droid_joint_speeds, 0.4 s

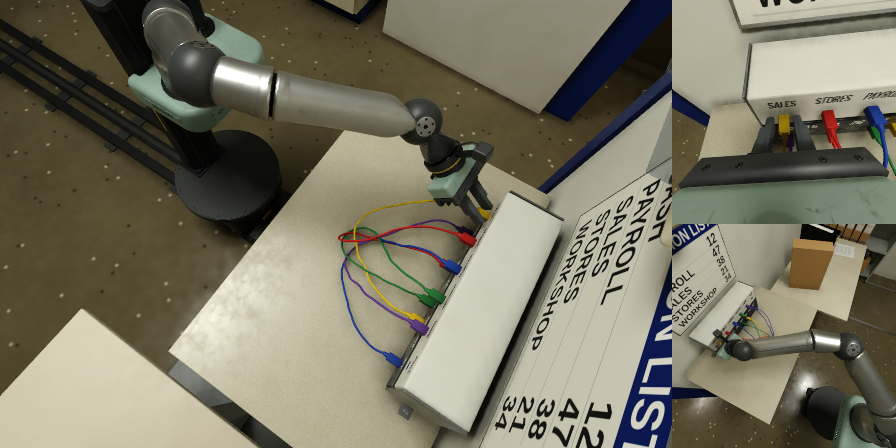R joints 35 62 69 74 83 -40 54, 842 -14 918, 79 -2 -62, -2 -100 1, 26. Torso joints 382. Base. Camera 758 -433 1569, -19 34 -92, 83 55 3

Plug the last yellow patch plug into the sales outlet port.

[0.02, -0.02, 0.01, 0.03, 0.01, -0.01, 0.00, 0.76, 0.000, -0.001, 0.000, 0.000]
